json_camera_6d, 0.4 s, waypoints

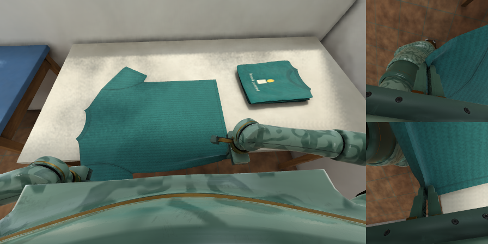R 188 134 588, 0 47 88, -6 -88 47, 6. L -309 244 494, 2 57 82, -5 -82 57, 5. Base. Camera 1425, 0 -47 -89
{"right": {"position": [0.188, 0.134, 0.588], "rotation": [-0.998, 0.050, -0.024, -0.055, -0.879, 0.473], "gripper": 0.006}, "left": {"position": [-0.309, 0.244, 0.494], "rotation": [-0.999, 0.049, -0.014, -0.048, -0.817, 0.574], "gripper": 0.005}, "base": [0.000, 0.000, 0.000]}

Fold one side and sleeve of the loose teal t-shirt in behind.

{"right": {"position": [0.188, 0.125, 0.581], "rotation": [-0.998, 0.049, -0.025, -0.055, -0.875, 0.482], "gripper": 0.007}, "left": {"position": [-0.310, 0.211, 0.471], "rotation": [-0.999, 0.052, -0.013, -0.047, -0.737, 0.674], "gripper": 0.007}, "base": [0.000, 0.000, 0.000]}
